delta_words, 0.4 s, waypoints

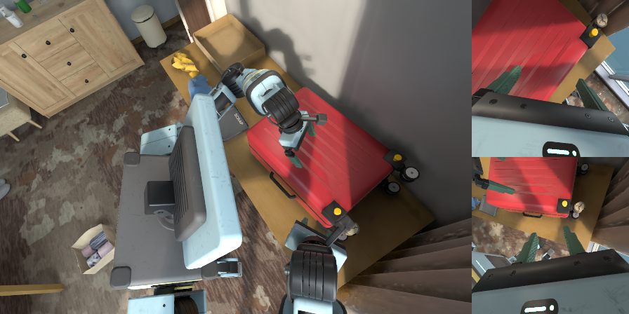R 84 648 106, 18 85 49, 85 11 -51, 50. L 95 733 370, 34 93 -16, -45 1 -89, 110. Base. Camera 1068, -16 89 43, 98 17 0

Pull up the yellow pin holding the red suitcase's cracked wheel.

R right 51 down 93 away 55 tipnear 5 cw 27 tipright 1 L right 0 B500500500
